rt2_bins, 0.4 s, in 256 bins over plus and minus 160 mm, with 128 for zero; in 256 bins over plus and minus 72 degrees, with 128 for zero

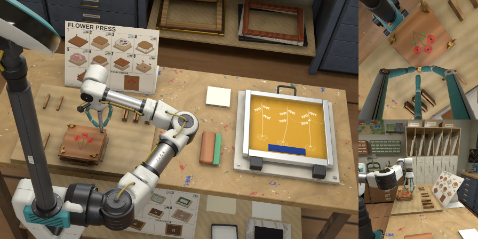R 523 -28 106, 0 1 -100, 95 32 0, 18, tips 0 -16 199, 13 8 200, -13 7 200. Base. Camera -651 -411 1695, 62 3 -78, 12 -99 6

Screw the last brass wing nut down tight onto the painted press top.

0 128 129 121 128 128 114 228 128 128 128 128 128 128 128 128 128 128 128 128
